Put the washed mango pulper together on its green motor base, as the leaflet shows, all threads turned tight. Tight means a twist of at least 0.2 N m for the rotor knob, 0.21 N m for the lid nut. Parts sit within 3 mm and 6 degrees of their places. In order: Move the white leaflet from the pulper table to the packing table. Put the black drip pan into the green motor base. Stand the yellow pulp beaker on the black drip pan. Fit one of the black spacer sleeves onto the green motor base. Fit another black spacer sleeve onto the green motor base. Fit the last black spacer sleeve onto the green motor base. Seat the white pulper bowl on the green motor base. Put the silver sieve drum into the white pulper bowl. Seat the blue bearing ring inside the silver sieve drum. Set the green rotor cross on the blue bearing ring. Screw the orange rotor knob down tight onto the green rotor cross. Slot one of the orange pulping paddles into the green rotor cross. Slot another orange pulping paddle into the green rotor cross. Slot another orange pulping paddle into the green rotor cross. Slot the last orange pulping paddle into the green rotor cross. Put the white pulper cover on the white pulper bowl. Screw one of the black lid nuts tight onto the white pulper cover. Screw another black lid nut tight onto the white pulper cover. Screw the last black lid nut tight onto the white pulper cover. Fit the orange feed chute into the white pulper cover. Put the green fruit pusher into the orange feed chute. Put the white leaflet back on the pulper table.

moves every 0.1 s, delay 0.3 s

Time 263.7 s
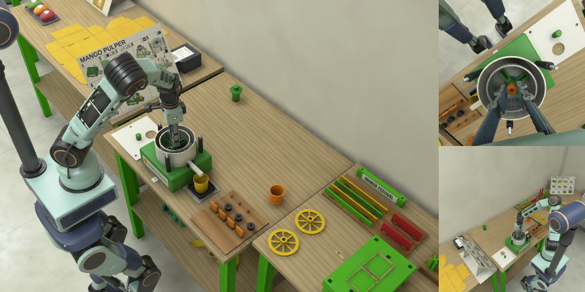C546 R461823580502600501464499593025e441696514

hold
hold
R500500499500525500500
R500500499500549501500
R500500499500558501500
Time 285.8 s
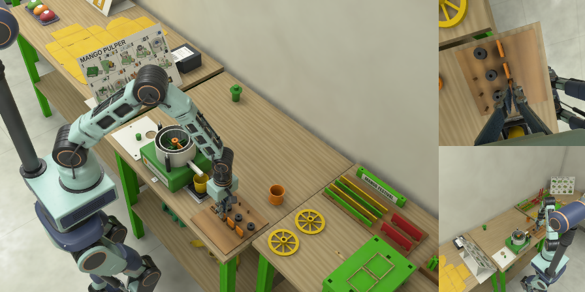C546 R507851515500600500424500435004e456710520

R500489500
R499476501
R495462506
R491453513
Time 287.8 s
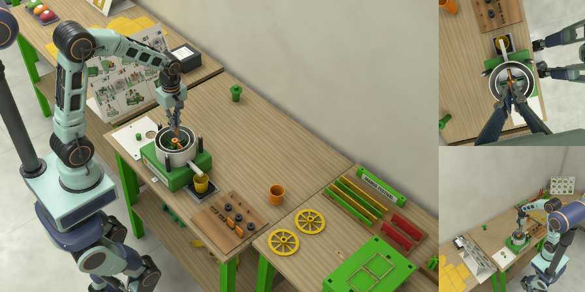C546 R461802578501600500424501435004e406682532

R499529502e516507511
R500519500e510505507
R500509500500500499500e504502503
hold
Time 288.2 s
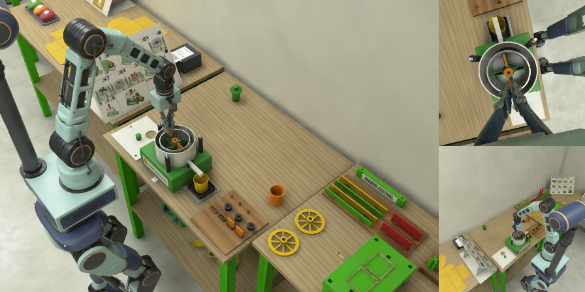C546 R455816586500600500424500435004e411684540

hold
hold
R500504500
R499508500
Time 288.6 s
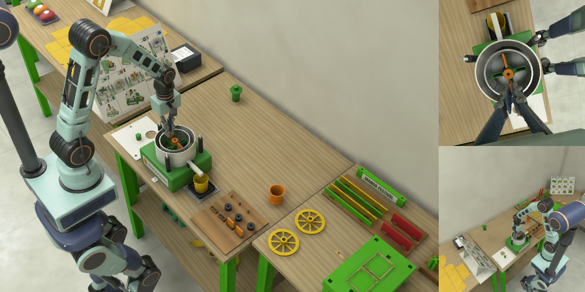C546 R455819586501600500424501435004e413686542

R499510500
R500509500501500500500
R500509500
R500508499
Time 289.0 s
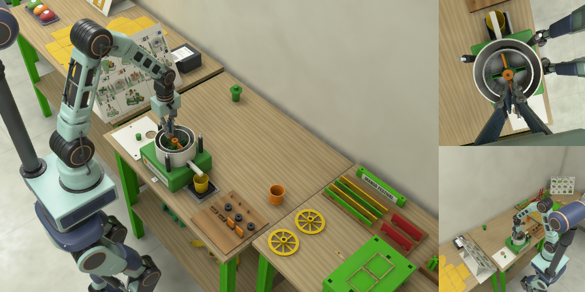C546 R455821586501600500424501435004e414686542

hold
R500501500
hold
hold
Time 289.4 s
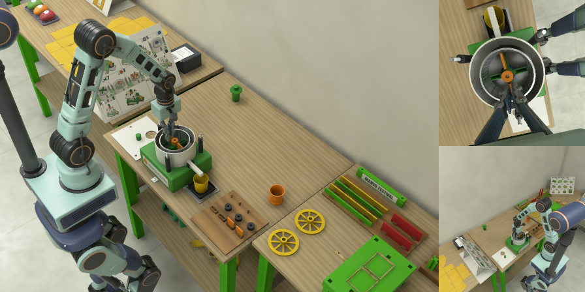C546 R455825586501600501424501435004e416688544

R500501500500500500510
R500501500500500500509
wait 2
R500494500
R500484500
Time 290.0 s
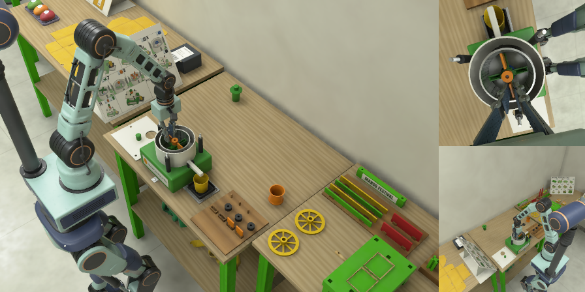C546 R455825586501600501424501435015e416688544

R503474497
R507469491
R516473478500500501504
R527483463
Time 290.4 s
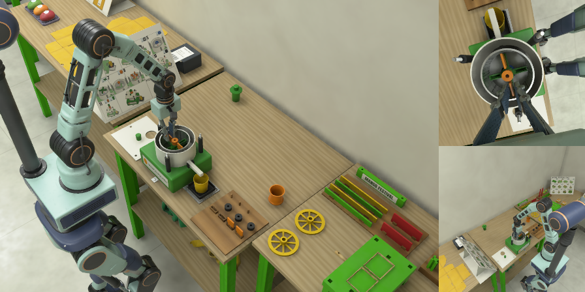C546 R455822586501600501424501435015e415687543

R535494453
R537503450
R538507449
R538508449
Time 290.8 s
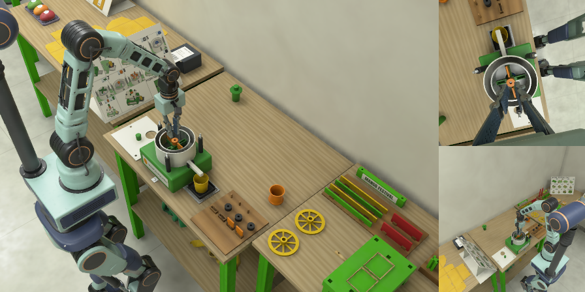C546 R462811577500600501424501435019e410683534

R538508448499500499500
R538509448
R537509449
R538508449
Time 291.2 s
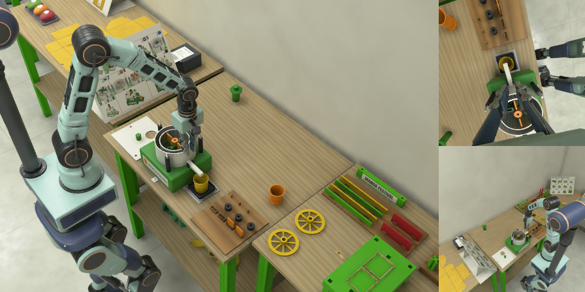C546 R478813555500600502424501435019e418685530

R538508449
R538509449
R537511449
R537514449e532522478
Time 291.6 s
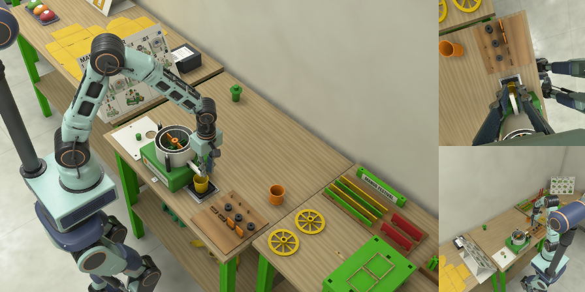C546 R495817533500600501424500435019e429689526

R535522454e533525477
R530532459
R522537471
R513537483
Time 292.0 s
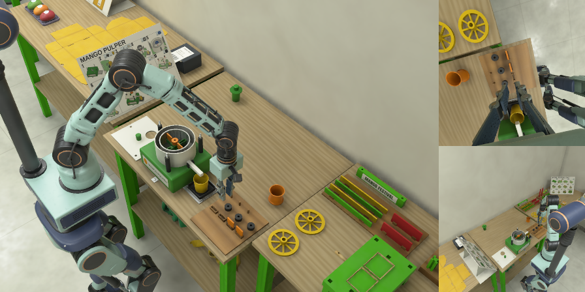C546 R512821510500600501424500435019e443698518

R506531494
R502522499
R500513501
hold
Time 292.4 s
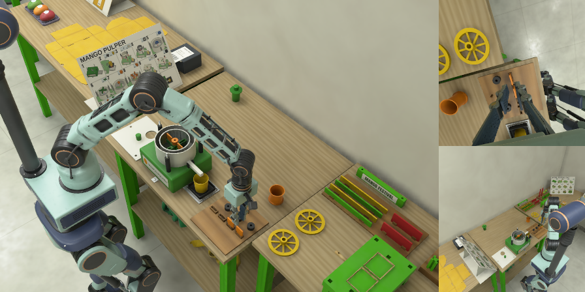C546 R522836497499600501424500435019e456710511

hold
hold
hold
R500508500
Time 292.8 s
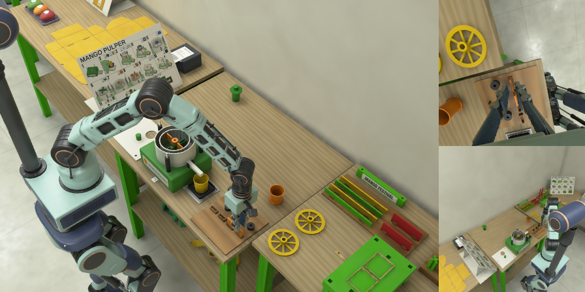C546 R522843496500600500424500435019e459713510

R500515500
R500519500
R500517500
R500510500
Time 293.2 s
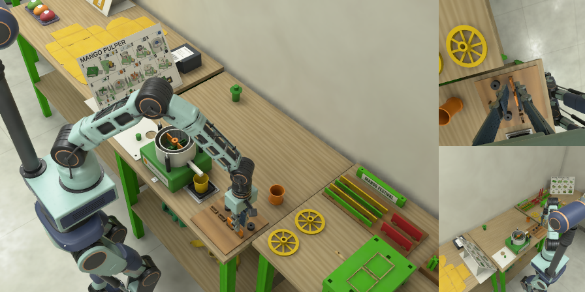C546 R522844496501600500424501435019e459714511

hold
hold
R500500500499499500481
hold
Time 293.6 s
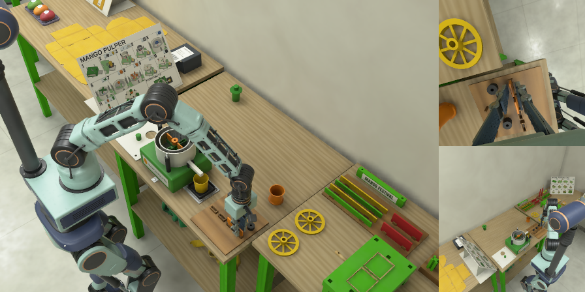C546 R522851497500600500424500435019e462718510

R500500501500500500500
R500500500
hold
hold
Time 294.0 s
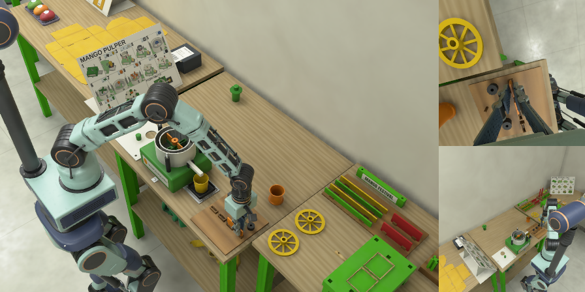C546 R522851497500600500424500434005e462718511

hold
hold
R500490500
R500477501
R498463503500498500500
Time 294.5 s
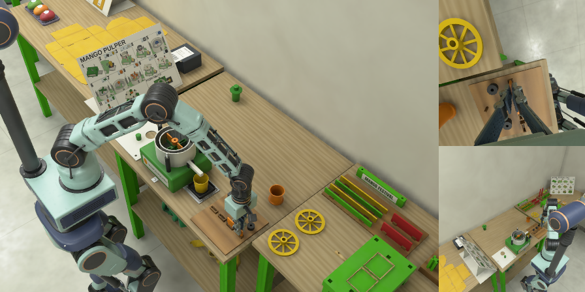C546 R522851497500600500424500435004e462718510

R495454507500496500500
R490449516500492501500
R484451526500487501500
R479458536500483501500
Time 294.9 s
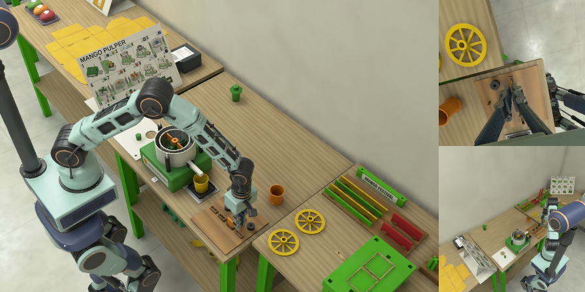C546 R522842497501600500425501434004e458712511

R475466542500480501500
R473475546500477501500
R471481548500475501500
R470484549500475501500
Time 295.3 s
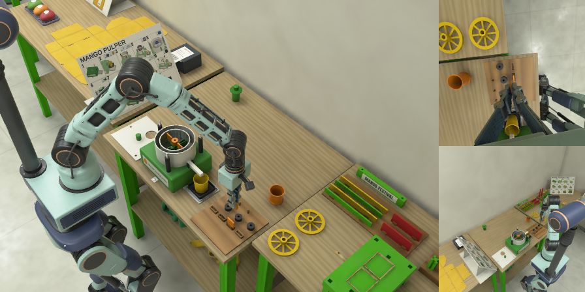C546 R515821508501600500438501422004e445699516

R470485551501474501500
R470486550501475501500
R470486550500475501500
R470486550500475501500
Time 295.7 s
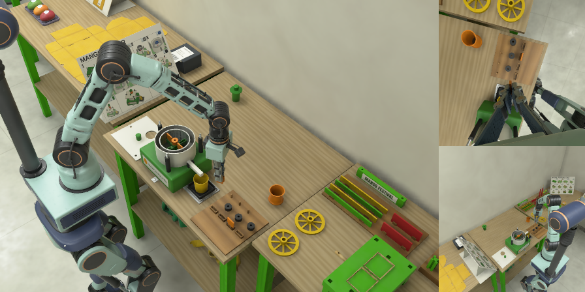C546 R503811528501600499470500405004e431690522

R469486550501475501500
R470487549501475501500
R470487549500475501500
R470492550500475501500
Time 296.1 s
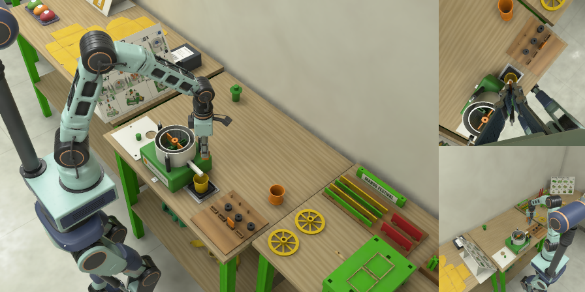C546 R489805550501600500508500400004e421685526

R471500549501475500500e499501507
R476516540501479500500
R482529529501485500500
R490536517501492501500
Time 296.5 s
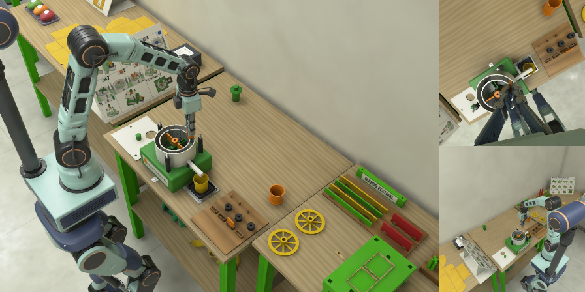C546 R476800572501600500545499411004e415683529

R496535506501497500500
R500527501
R500518500
R500508500
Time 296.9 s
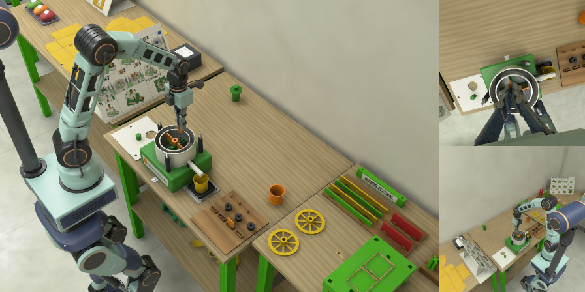C546 R467811585500600500565500424004e421686534

R500502499
hold
R500500500
R500501500
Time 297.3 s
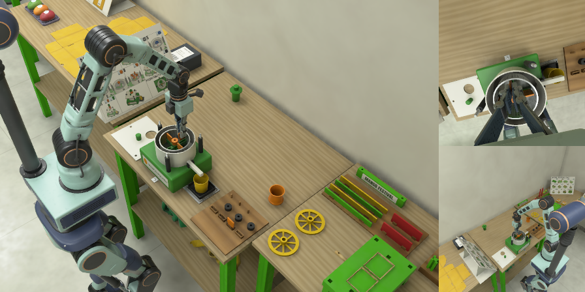C546 R467819585501600501565500424004e425689537

R500504500
R500508500499500501500
R500510500
R500509500500500500500
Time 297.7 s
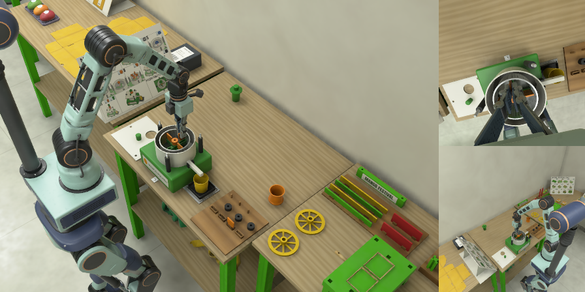C546 R467819585501600501565500424004e425689537

R500508500
R500508500
R500505500
hold
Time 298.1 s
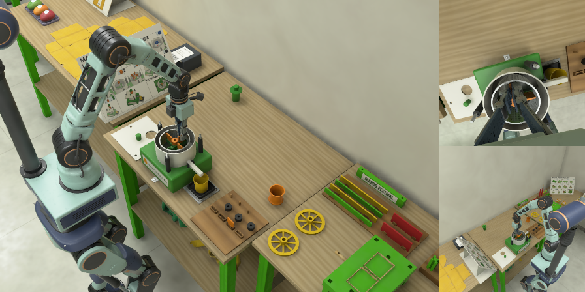C546 R467823585500600500565500424004e427690539

hold
R500502500500500500510
R500502500500500500509
hold
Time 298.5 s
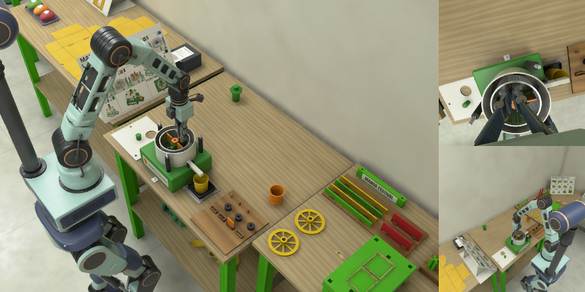C546 R467825585500600500565500424004e428691539

hold
R500494500
R500484500
R501474497500502500500
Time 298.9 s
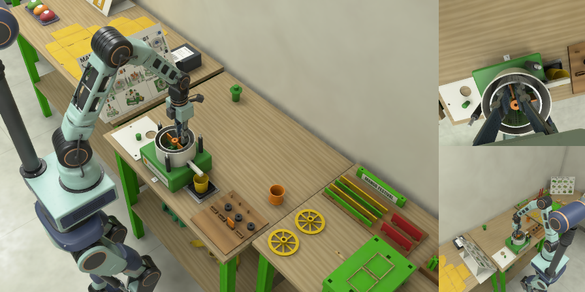C546 R467825585500600500565500424015e428691539

R504469492500505500500
R512472481500511500504
R521483466500519501500
R527495455500525501500
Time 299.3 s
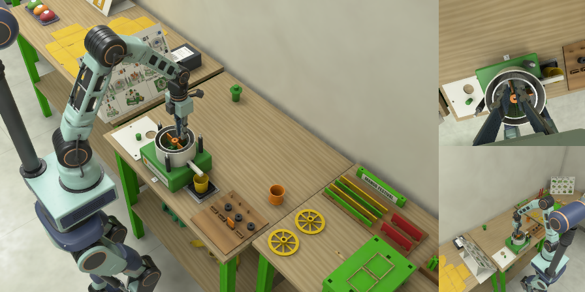C546 R467817584500600500563500423015e425689537

R530504449500529500500
R531508446499531500500
R532510444499531500500
R532510446499530500500
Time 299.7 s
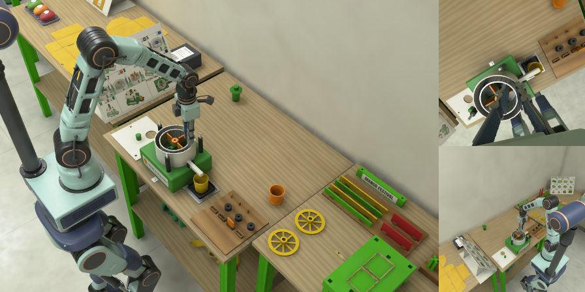C546 R477811569500600501537501407019e421686531

R532510446499531499500
R531510446500531499500
R532510445500531499500e522511485
R531512446499530500500
